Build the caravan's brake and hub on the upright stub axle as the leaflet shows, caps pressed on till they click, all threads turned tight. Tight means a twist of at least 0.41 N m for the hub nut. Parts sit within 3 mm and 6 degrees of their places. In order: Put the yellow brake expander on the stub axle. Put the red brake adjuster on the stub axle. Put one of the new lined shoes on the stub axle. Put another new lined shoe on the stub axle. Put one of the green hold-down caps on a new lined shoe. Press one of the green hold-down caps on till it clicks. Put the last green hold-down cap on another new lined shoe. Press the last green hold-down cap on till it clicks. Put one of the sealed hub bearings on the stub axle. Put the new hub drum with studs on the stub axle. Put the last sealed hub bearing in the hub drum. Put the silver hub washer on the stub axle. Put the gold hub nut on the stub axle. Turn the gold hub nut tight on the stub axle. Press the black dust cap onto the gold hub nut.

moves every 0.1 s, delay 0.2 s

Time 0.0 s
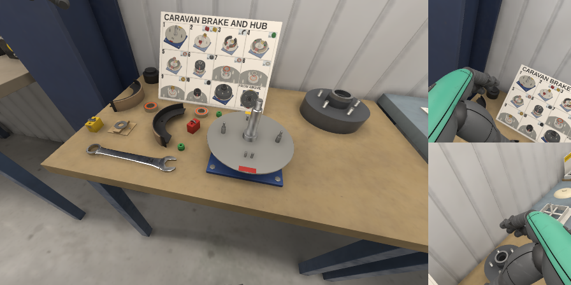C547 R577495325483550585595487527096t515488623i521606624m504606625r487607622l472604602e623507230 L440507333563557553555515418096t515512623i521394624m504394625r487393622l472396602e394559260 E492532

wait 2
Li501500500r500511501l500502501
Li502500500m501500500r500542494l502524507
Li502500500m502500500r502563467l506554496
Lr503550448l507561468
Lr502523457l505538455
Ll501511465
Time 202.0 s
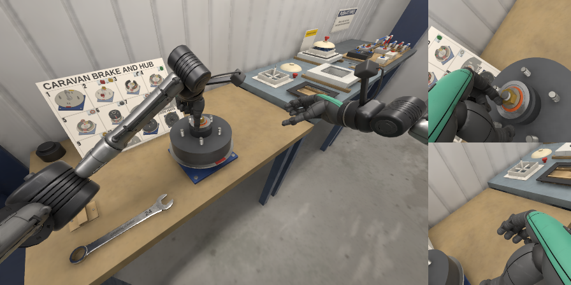C544 R552566356424558531538500593075t515502625i521591625m504592626r488592622l472593608e624551247 L484576356496600501518502402023t515481624i514430625m507456574r490460566l478461559e428569291 E500536

L492502511i505482497
L495499517i499520503
L502498517i498529503
L510499514i498526501
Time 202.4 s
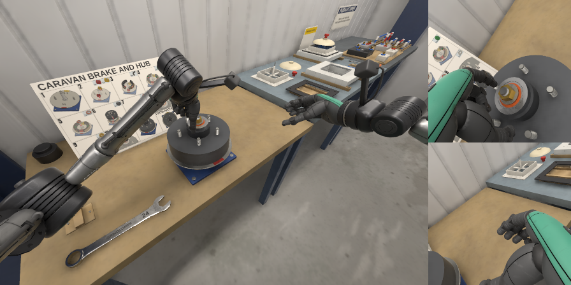C544 R552567355424557531538501593075t515502625i521591625m504592626r488592622l472593608e623550245 L481576354497600502515502401041t515481624i517394623m507456574r490460566l478461559e423570287 E500536

L516500511
L513500506
hold
hold
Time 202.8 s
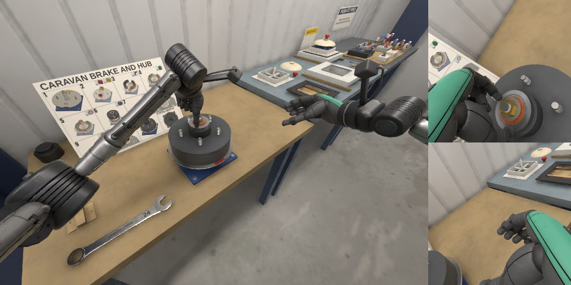C544 R552567355424558531538500593075t515502625i521591625m504592626r488592622l472593608e623550245 L485576360497600501514502401025t515481624i515425625m507456574r490460566l478461559e429567291 E500536

L499500500
hold
L500500500500495500500i500501500
L500500500500488499500t501486498i502514498m500500498r500500498l500500499
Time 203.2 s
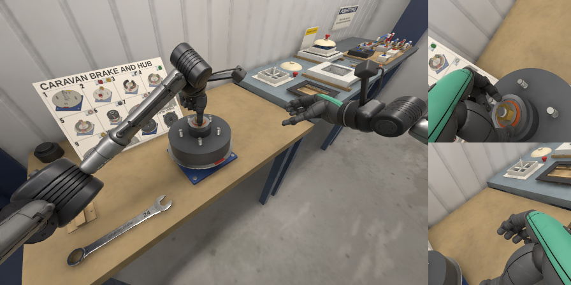C544 R552567355424558531538500593075t515502625i521591625m504592626r488592622l472593608e623550245 L486576361497600502515502401025t515481624i515425625m507456574r490460566l478461559e429567291 E500536

L500500500500484499500t500498500i500503500m499500500r500500499l501500500e509496504
L500500500500483499500t501489498i501510498m500500499l501500499e508492505
L500500500500482499500t499505501i498495501m500500501r500500501l500500501e507489506
L499500500500482499500i499496501e506487507
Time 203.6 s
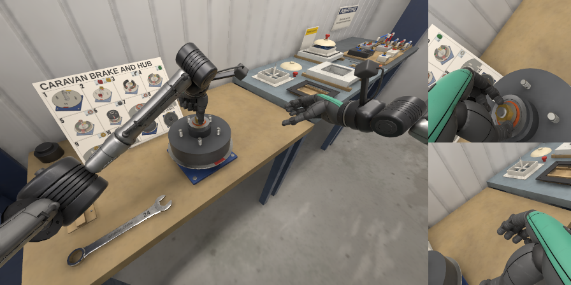C544 R552567355424558531538501593075t515502625i521591625m504592626r488592622l472593608e623550245 L485576361498600501529502404014t516473623i516433624m506456573r490460565l479461559e432566292 E500536

L499500500500482500500i499495501e506486507
L500499500500482499500e507485507
L501499500499483499500e501473509
L500500500499483499500i500501500e496464511
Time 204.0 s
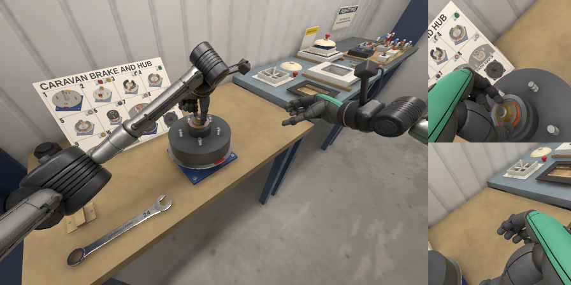C544 R552567355424558531538501593075t515502625i521591625m504592626r488592622l472593608e623550245 L485576361499600501553502415020t515478624i515428625m506456574r490460566l478461560e434561295 E500536

L498500500500484499500i500501500e497466509
L498500500500486499500e500475506
L499499500500492499500
hold
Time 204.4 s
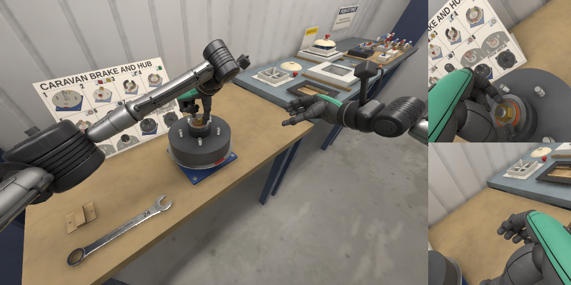C544 R552567355424557531538501593075t515502625i521591625m504592626r488592622l472593608e623550245 L486577361500600500572501431021t515478624i515428625m506456574r490460566l478461560e434549298 E500536

L500499500
L500499500500500500500t500498500i500501500
Lt500495500i500505500
L500500500t500495500
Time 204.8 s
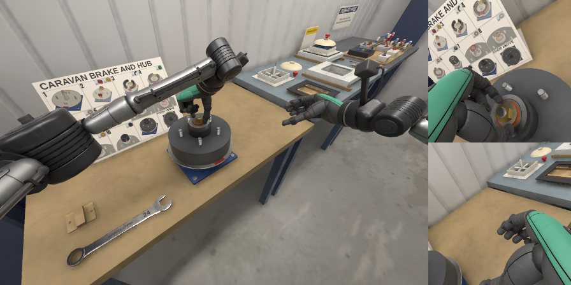C544 R552566355424558531538501593075t515502625i521591625m504592626r488592622l472593608e623550245 L485576361500600501577500436021t515478624i515428625m506456574r490460566l478461560e435546299 E500536

Lt500495500i500505500
Lt500495500i500505500
Lt500496500i500505500
Lt500501500i500505500
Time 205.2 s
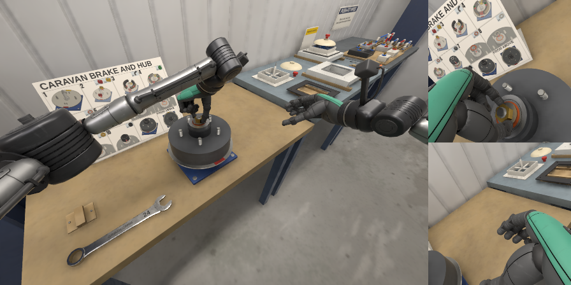C544 R552566355424557531538501593075t515502625i521591625m504592626r488592622l472593608e623550245 L485576361500600501577500436012t515472625i515434625m506456574r490460566l478461560e435546299 E500536

Lt501487496i502512496m500500499r500500499l501500499
Lt503471488i505528488m500500497r500500497l501500497
Lt505457478i508539477
Lt506457478i508539477m500500497r500500497l501500497
Li508540476m500500497r500500497l500500498
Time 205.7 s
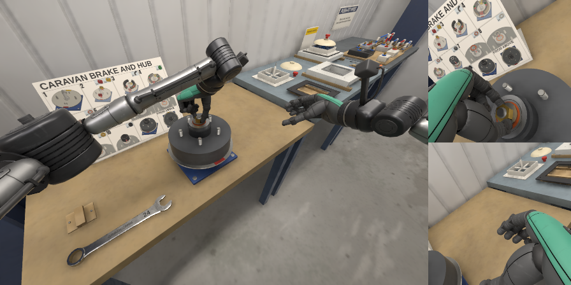C544 R552567355424558531538501593075t515502625i521591625m504592626r488592622l472593608e623550245 L485576361500600500577500436009t515470624i516437625m506456573r490460565l479461559e435546299 E500536

Lm500500497l500500498
Lt506458477m500500497r500500497l500500498
Lm500500497l501499498
Lm500500497r500499497l500499498
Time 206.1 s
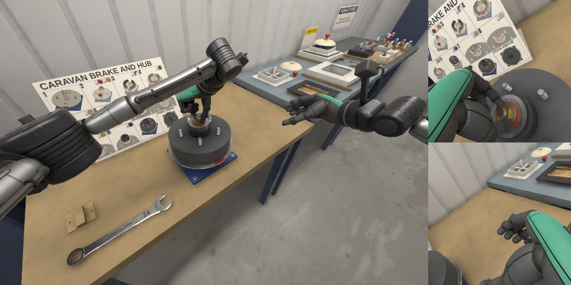C544 R552566355424557531538501593075t515502625i521591625m504592626r488592622l472593608e623550245 L485576361500600501577500436008t515469624i515437625m507456569r490460561l479460555e435546299 E500536

L500499500499506500500
L499498500499514501500t506458478m500500497r500499498l500499498e487496499
L499498500500518501500
L500498500500519500500
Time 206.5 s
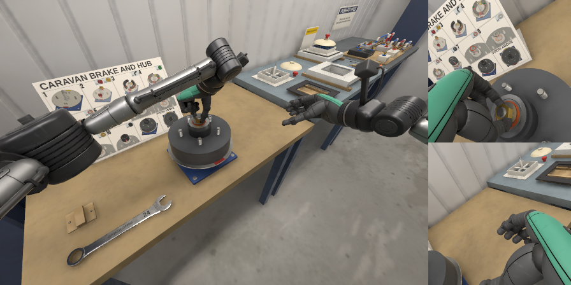C544 R552566355424557531538501593075t515502625i521591625m504592626r488592622l472593608e623550245 L485577361500600500573500432007t516469624i515437625m507456565r490459558l479459553e432545299 E500536

L500498500500519499500t502458478m500499499r499499499
L501498501500519499500
L501498501500520500500
L501498501501520500500t497459478i509541476r500498499
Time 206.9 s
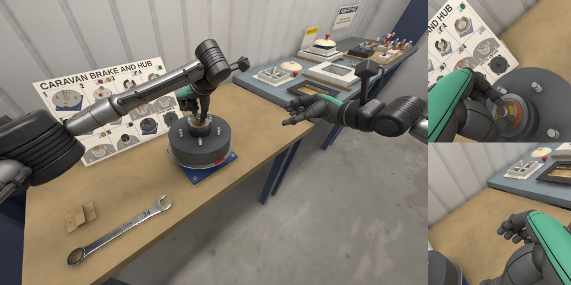C544 R552566355424557531538500593075t515502625i521591625m504592626r488592622l472593608e623550245 L485576361500600499555500416007t521468624i515437625m507456563r490459557l479459552e427546298 E500536

L502498501501520499500
L503498502500520499500t492460478i509542475l500500499e485498495
L503498501500516500500
L503498501501511500500t489460478
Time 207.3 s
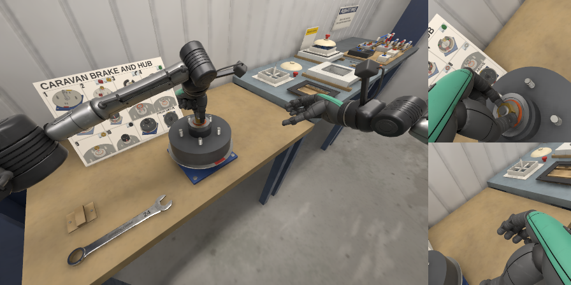C544 R552566355424558531538500593075t515502625i521591625m504592626r488592622l472593608e623550245 L485576361499600500530500405006t526467624i515437625m507455563r490457556l478459551e420547296 E500536

L504498501501509499500
L504498501500509499500t487461479
L503498501500508499500
L503498500500508499500
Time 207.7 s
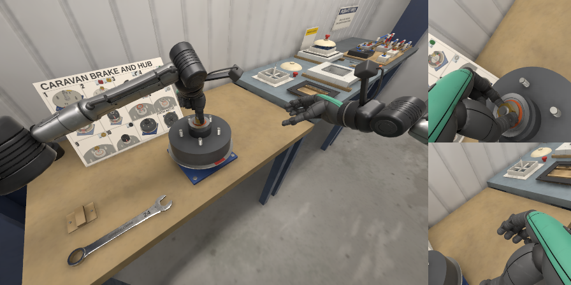C544 R552567356424558531538500593075t515502625i521591625m504592626r488592622l472593608e623550245 L485577361499600500513500401006t527467623i515437625m507455563r490457556l478459551e416546294 E500536

L503498500500508499500t486460478i509542474
L504498500500508499500
L504498500500508499500
L504498500500509500500t485460478i508543473
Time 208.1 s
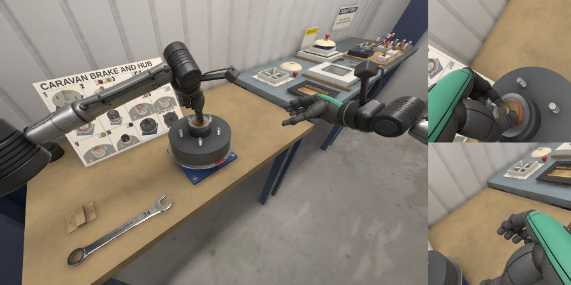C544 R552567355424558531538500593075t515502625i521591625m504592626r488592622l472593608e623550245 L485577361499600500505500400006t527467624i515437625m507455563r490457556l478459551e414547293 E500536

L498498501500508501500t499461478i508541477
L492498501500507500500t505463479i507536479
L488498504501510500500t505466480i504522486
L488499505500514500500
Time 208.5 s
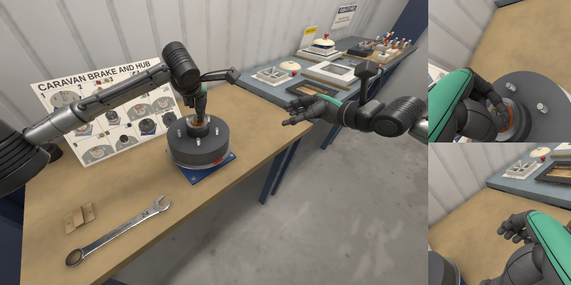C544 R552567355424557531538501593075t515502625i521591625m504592626r488592622l472593608e622550245 L487577360499600499493499400000t516460621i519455618m507455563r490457556l478459551e412547293 E500536

L488499505500517501500t499506503i497486507m499501511r500503510l501502509
L488500505500518501500i497489506
L487500505500518501500i498490506e489498495
L487501506501517500500i498493504m500500503e490498495
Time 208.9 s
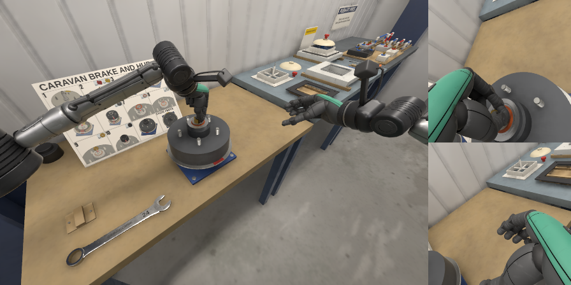C544 R552567356424557531538501593075t515502625i521591625m504592626r488592622l472593608e622550246 L488576360500600500469500405000t515463623i519455621m506457569r490459561l479460555e409548291 E500536

L487502507501517501500t501500500i499495503
L487503508500518501500t502485496i500503499m500500499l500500499
L487503508500518501500t503468487i503518489m500500497r500500497l500500497
L488503508501517501500t505455475i506531476
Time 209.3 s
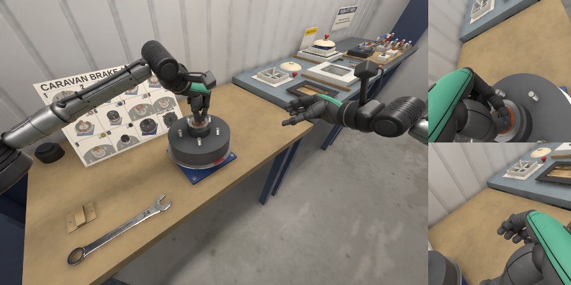C544 R552567356424557531538500593075t515502625i521591625m504592626r488592622l472593608e622551246 L488576360501600500444500417000t515467625i518454623m506457574r490460566l479461559e407548291 E500536

L488503508501517501500t505457474i507532475m500500497r500500497l501500497
L489503508500518501500m500500497r500500497l501499498
L489503509500518501500i507532476m500500497l501499498
L489504509501518501500m500500497r500500497l500500498
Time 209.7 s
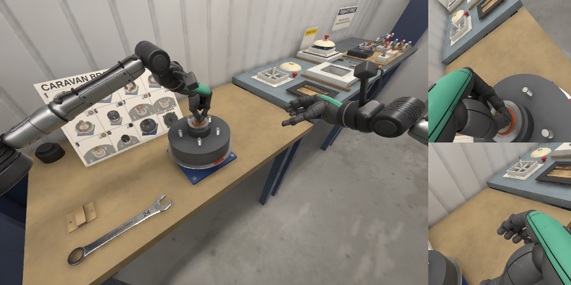C544 R552567356424557531538500593075t515502625i521591625m504592626r488592622l472593608e622551246 L487576360501600500426500432000t518462624i518454623m506456571r490460563l479461556e407548291 E500536

L490504509501518501500m500500497l500500498
L490504509501519501500m501500497r500499497l500500498
L490504509501519501500m501500497l500499498
L491504510501518501500r500499498
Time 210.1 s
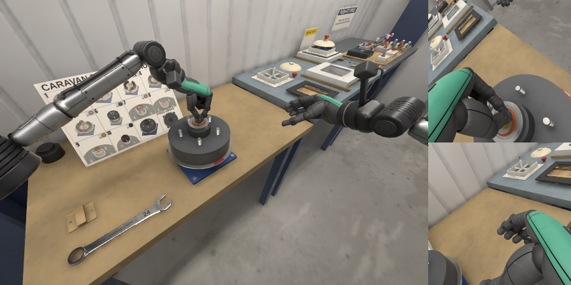C544 R552567356424557531538500593075t515502625i521591625m504592626r488592622l472593608e622551246 L487575360501600499411500455000t520461624i518453623m506456567r490460559l479460554e410549292 E500536

L491504510501518501500m500499498r500499498l500499499
L491504510501518501500l500499499e512493507
L492504510501518501500t501461476r499499499
L493504510501518501500r499499499
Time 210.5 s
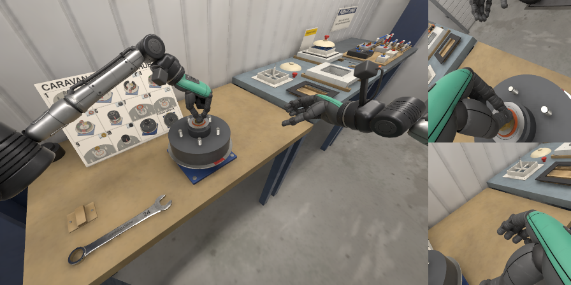C544 R552566356424557531538500593075t515502625i521591625m504592626r488592622l472593608e623551247 L487575360500600499401500485000t522459623i518452624m507456564r490458557l478459552e416548296 E500536

L493504510501512500500i508535474
L493504509501505500500
Lr500499500
hold
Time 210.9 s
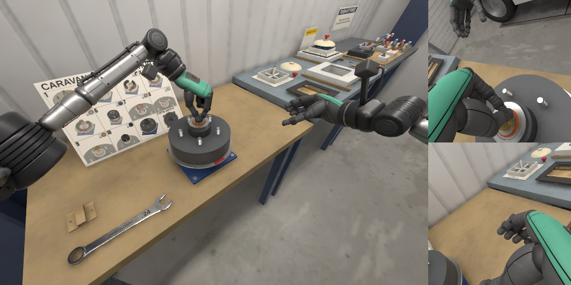C544 R552566356424557531538500593075t515502625i521591625m504592626r488592622l472593608e623550246 L487575360501600499400501506000t523458623i518451624m507455563r490458556l478458551e421546297 E500536

Lt500464478
L496502506t498472484i505528482m500500501r500501501l501501501
L498500501500499500500t495486494i502513493m500501506r500502504l501502503
L499499500t492507501i498492501m500501509r500501506l501503506
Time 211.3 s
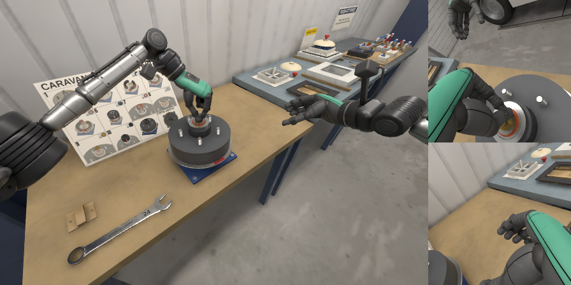C544 R552566356424557531538500593075t515502625i521591625m504592626r488592622l472593608e623550246 L486575360501600499400501508000t523457623i518451624m507455563r490457556l478458551e421546297 E500536

Lt493516502i498482502m499499507r500502508l500501505
Lt493520501i498478501m499500506l500501503
Lt493521500i498483500l500500502
Lt494516499m500500501r500500502
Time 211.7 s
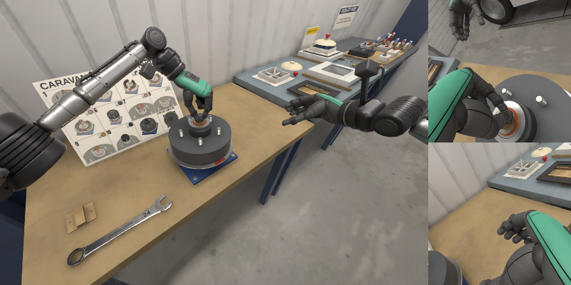C544 R552566355424558531538501593075t515502625i521591625m504592626r488592622l472593608e623550245 L487575358501600499400501507000t521463624i517443625m506456571r490459562l479461556e420546296 E500536

Lt498505500m501500500l501500502
Lt500498500
hold
Lt501497500
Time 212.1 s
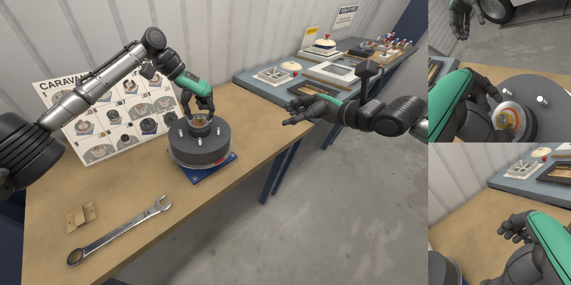C544 R552566355424557531538501593075t515502625i521591625m504592626r488592622l472593608e623550245 L487575359501600499400501507028t513484624i515427625m506456574r490460566l478461559e420546296 E500536

Lm499500500
hold
hold
L500500500500494500500i500499500
L500500500500487500500t501493499i501507499m500500499r500500499l500500499
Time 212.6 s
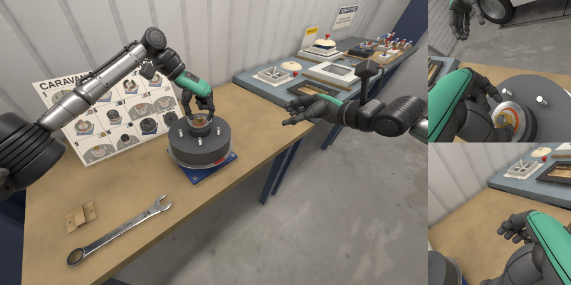C544 R552566355424558531538501593075t515502625i521591625m504592626r488592622l472593608e623550245 L487575358501600499400501507023t514480624i515426625m506456574r490460567l479461559e420546296 E500536

L499500500500482500500t501499500i500501500m501500500l500500501
L499500501500481500500t501493499i501506499l500499500
L500500501500481500500t501483496i501516496m500500497r500500497l500499498
L500500501500481500500t500499500i500501500m499500500r500499500l501500500
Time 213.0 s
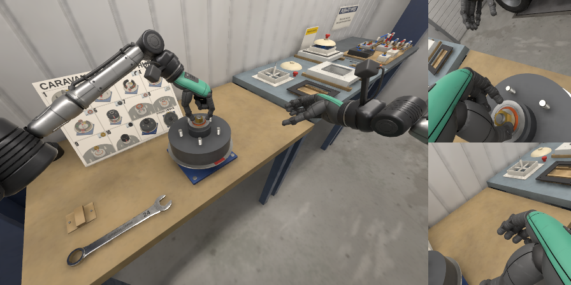C544 R552566355424557531538501593075t515502625i521591625m504592626r488592622l472593608e623550245 L486575359501600499401500484018t515476624i516429625m507456574r490460566l479461560e415548293 E500536

L500500500500481500500t499508502i499493502r500500501l500501501e487498494
L500501500500481500500t499513503m500500502
L499500501500481500500
L499500501500481500500t500502500
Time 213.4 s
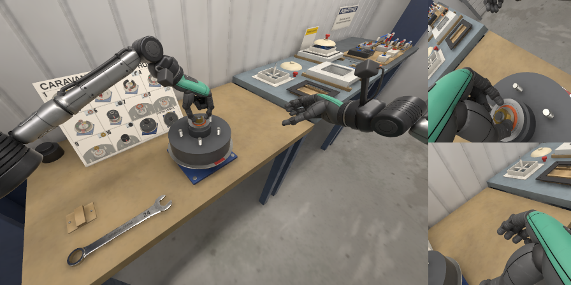C544 R552567355424557531538500593075t515502625i521591625m504592626r488592622l472593608e623550245 L486575359500600499408500460017t515475624i516431625m506456573r490460566l479461559e411548292 E500536

L500500500500481500500t500499500
L500500500500481500500
L499500500500481500500t500499500
L500499501500481500500
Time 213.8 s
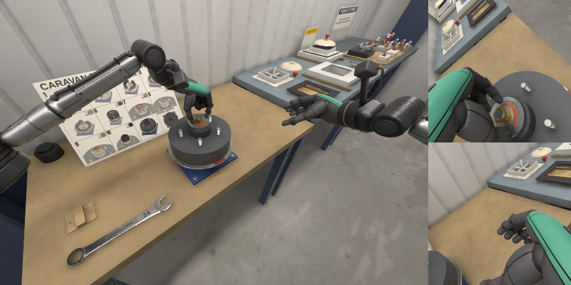C544 R552567355424557531538501593075t515502625i521591625m504592626r488592622l472593608e623550245 L486576359501600499423500436022t515479625i515428625m506456574r490460566l478461560e408548290 E500536

L500500501500481500500
L500500500500481500500
L500500500500481500500
L500500500500481500500
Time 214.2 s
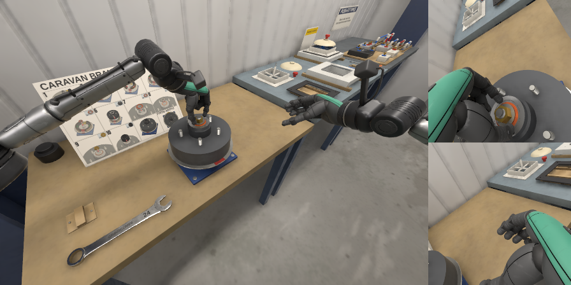C544 R552567355424557531538501593075t515502625i521591625m504592626r488592622l472593608e623550245 L486576360501600499444500417021t515478625i515428625m506456574r490460566l478461560e407547289 E500536

L500501500500481500500e505495504
L500501500500481500500
L499500501500481501500
L500500501499481501500
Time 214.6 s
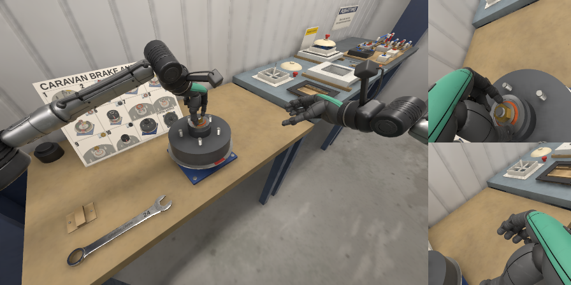C544 R552567355424558531538501593075t515502625i521591625m504592626r488592622l472593608e623550245 L486576360501600500473500404021t515478625i515428625m506456574r490460566l478461560e409546291 E500536

L500500501499481500500
L500500500500481500500
L499500500500481501500
L500500501500481501500
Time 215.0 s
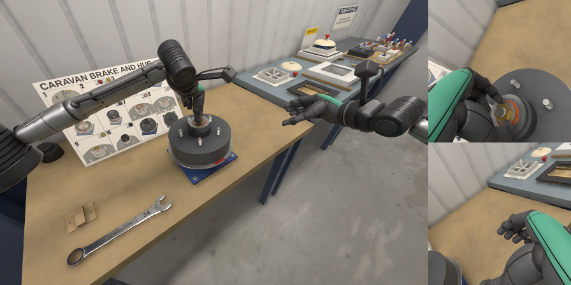C544 R552567355424558531538501593075t515502625i521591625m504592626r488592622l472593608e623550245 L486576360501600499501499400021t515478625i515428625m506456574r490460566l478461560e413545293 E500536

L500500501500481500500
L500500500500481500500
L500500500500481500500
L499500500500481501500e516496505
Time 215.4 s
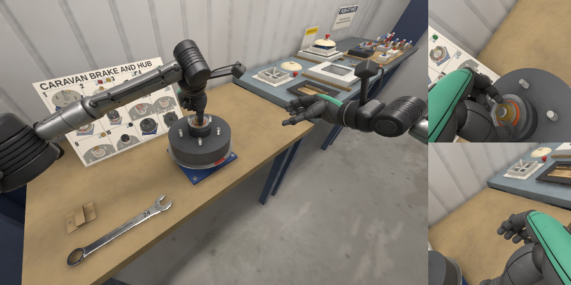C544 R552567355424558531538501593075t515502625i521591625m504592626r488592622l472593608e623550245 L486576361501600500529499404021t515478625i515428625m506456574r490460566l478461560e419545296 E500536

L500500500500481501500
L500500500500482500500
L500501500500484500500
L499500501500487500500
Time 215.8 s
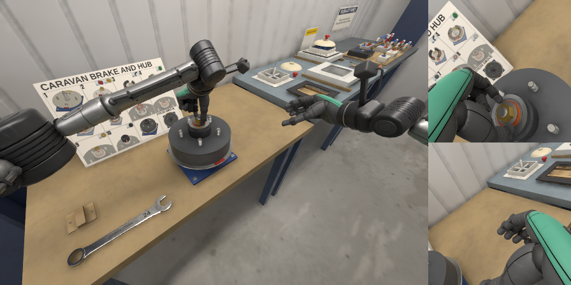C544 R552567356424557531538500593075t515502625i521591625m504592626r488592622l472593608e623550245 L486576361500600500552500414021t515478625i515428625m506456574r490460566l478461560e425545297 E500536

L500500500500493501500
L500500500
hold
Lt500496500i500503500
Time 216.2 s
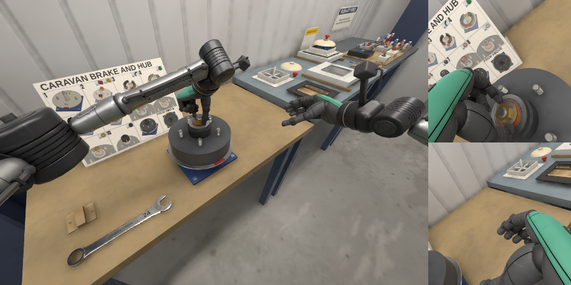C544 R552567356424557531538501593075t515502625i521591625m504592626r488592622l472593608e623550245 L485577361500600500564500423021t515478625i515428625m506456574r490460566l478461560e430545298 E500536

Lt500494500i500505500
Li500505500
Lt500495500i500505500
Lt500495500i500505500
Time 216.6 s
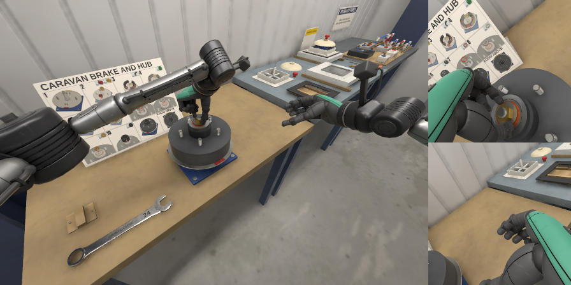C544 R552567356424557531538501593075t515502625i521591625m504592626r488592622l472593608e623550245 L485577361499600500564500423015t515474625i515431626m506456574r490460566l478461560e430545298 E500536

Lt500495500i500505500
Lt500499499i500502499
Lt501483494i502517494m500500499r500500499l501499499
Lt504467485i506532485m500500497r500500497l501500497
Lt506457477i509541477l501500497
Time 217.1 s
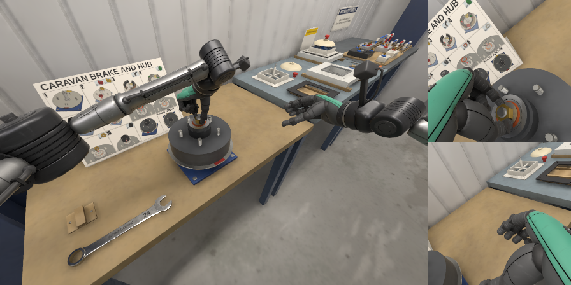C544 R552567356424557531538501593075t515502625i521591625m504592626r488592622l472593608e623550245 L485577361499600500564500423010t515471625i515435626m506456574r490460566l478461560e430545299 E500536

Lm500500497r500500497l501500497
Lt505458478m500500497r500500497l501499497
Lm500500497r500500497
Li509541477m500500497r500500497l500500498
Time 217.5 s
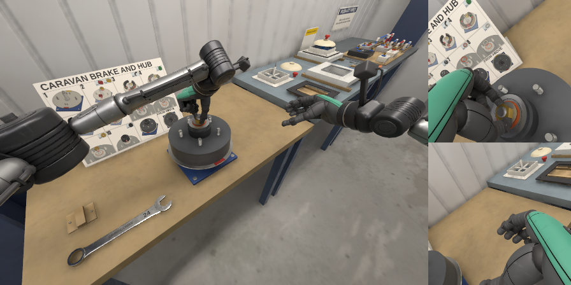C544 R552567356424557531538501593075t515502625i521591625m504592626r488592622l472593608e623550245 L485577361499600500564500423007t516468624i515437625m506456570r490460562l479461556e430545298 E500536

Lm500500497r500499497l500500498
hold
L499498500500507499500m500500497r500499498l500499498
L499498500500514499500
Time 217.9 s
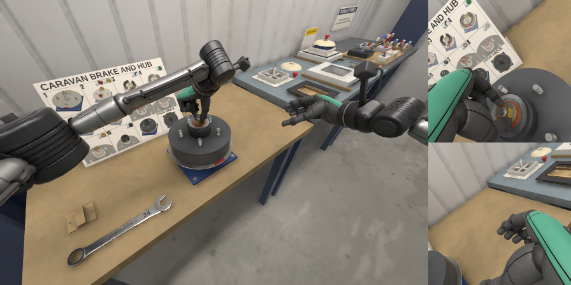C544 R552567356424557531538501593075t515502625i521591625m504592626r488592622l472593608e623550245 L485577361499600500564500423007t515468624i515437625m507456567r490460559l479460554e430545298 E500536

L499498500500518499500
L500498501500519500500m500499498r499499499l500499499e482498496
L500498501500519500500
L501498501500520500500
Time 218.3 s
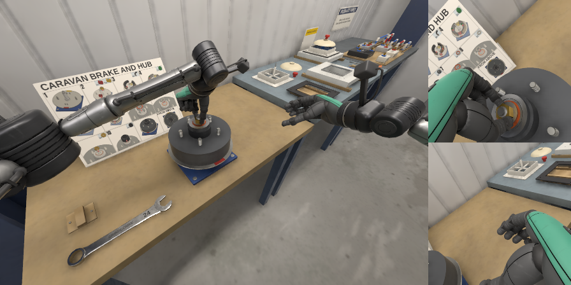C544 R552567356424557531538501593075t515502625i521591625m504592626r488592622l472593608e623550245 L485577361500600500551500414007t518468624i515437625m507456564r490459557l479459552e425545297 E500536

L501498501500520499500t498459478r500498499
L502498501501520499500
L502498501501520499500
L503498501501520500500t493460478i509541476
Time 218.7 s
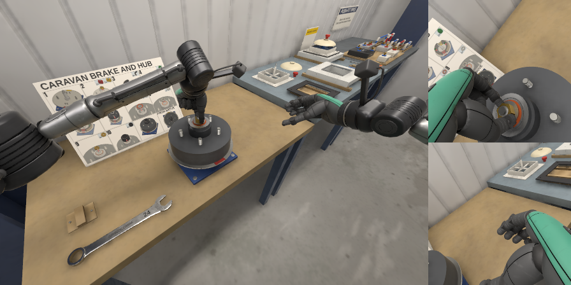C544 R552566355424558531538500593075t515502625i521591625m504592626r488592622l472593608e623550245 L485576361500600499526499403007t524468624i515437625m507455563r490458556l478459551e418545295 E500536

L503498501500516500500
L503498501500511499500t490461479
L504498501500508499500e495497498
L504498500501508499500t488461478
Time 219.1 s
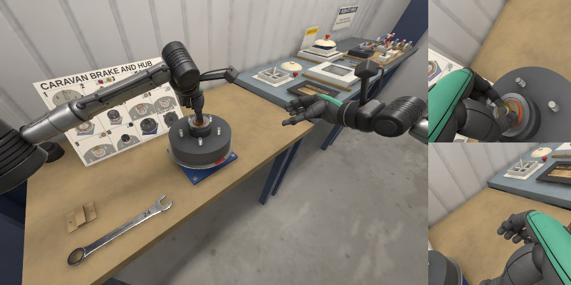C544 R552566355424558531538500593075t515502625i521591625m504592626r488592622l472593608e623550245 L485577361499600500501500400006t527467624i515437625m507455563r490457556l478458551e414546293 E500536

L504498500501509499500
L504498500500509499500t487460478i508542475
L504497500500508499500
L504497500500508500500t485461478
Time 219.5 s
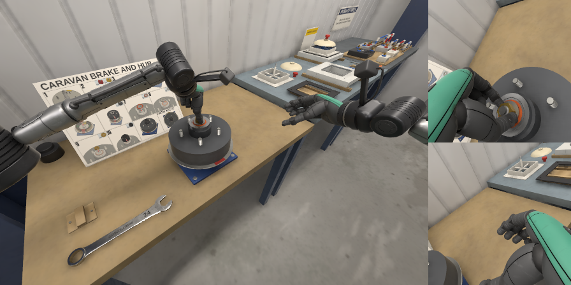C544 R552567356424558531538500593075t515502625i521591625m504592626r488592622l472593608e623550245 L485577361500600500492500400006t527467623i515436625m507455563r490457556l478458551e411546292 E500536

L503498500500509500500
L496498502500507500500
L490499503500506500500t505465480i506532480
L489499506500507500500t506465481i504521486
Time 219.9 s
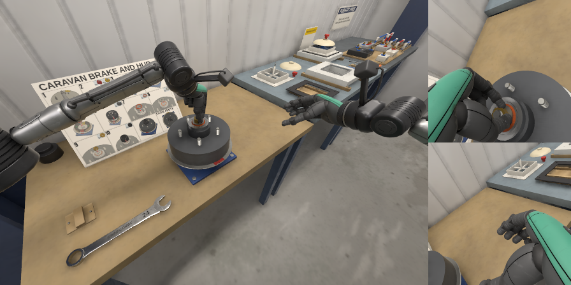C544 R552567355424557531538501593075t515502625i521591625m504592626r488592622l472593608e622550245 L487576360501600500480500402000t516463622i518444623m507455563r490457556l478458551e410546292 E500536

L491502507500511501500
L494503506500515501500
L493503506500511501500t499503502i497486507m499501512r500503510l501502509
Li498489507
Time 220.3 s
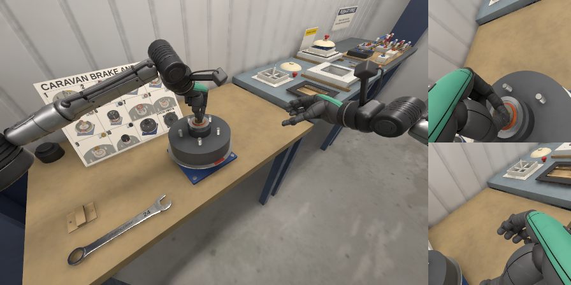C544 R552567356424557531538500593075t515502625i521591625m504592626r488592622l472593608e623550246 L487575360501600500468500405000t516462622i519456619m507455563r490457556l478458551e409546292 E500536

L492504505
Li498493504
L498501502500500500500t501492498i499496502
Lt503475491i502510494m501500497r500500498l500500498
